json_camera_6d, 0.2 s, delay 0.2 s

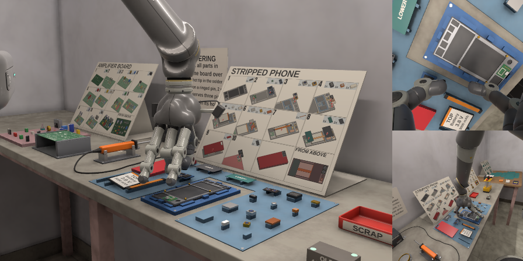R -36 90 941, 1 99 14, -33 14 -93, 35, tips 0 -30 158, 30 124 157, 0 28 161, -30 124 157. Base. Camera 308, 0 -98 -19
{"arm": {"position": [-0.036, 0.090, 0.941], "rotation": [0.943, 0.041, -0.330, -0.333, 0.138, -0.933], "gripper": 0.035, "thumb": [0.000, -0.030, 0.158], "index": [0.030, 0.124, 0.157], "middle": [0.000, 0.028, 0.161], "ring": [-0.030, 0.124, 0.157]}, "base": [0.000, 0.000, 0.000]}

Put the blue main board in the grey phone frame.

{"arm": {"position": [-0.037, 0.091, 1.004], "rotation": [0.652, 0.141, -0.745, -0.758, 0.099, -0.645], "gripper": 0.034, "thumb": [0.000, -0.030, 0.159], "index": [0.030, 0.124, 0.157], "middle": [0.000, 0.028, 0.160], "ring": [-0.030, 0.124, 0.157]}, "base": [0.000, 0.000, -0.001]}
